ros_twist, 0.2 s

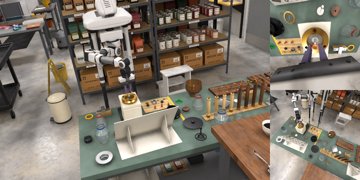R 797 1 265, -2 0 -100, 17 -99 0, 23. Base. Camera 2341 -200 1117, -87 14 -48, 22 97 -12

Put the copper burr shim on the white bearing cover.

twist: {linear: {x: 0.003, y: -0.007, z: -0.024}, angular: {x: 0.00, y: 0.00, z: 0.00}}
gripper: {position: 0.000}
cmd_vel: {linear: {x: 0.000, y: 0.000}, angular: {z: 0.00}}
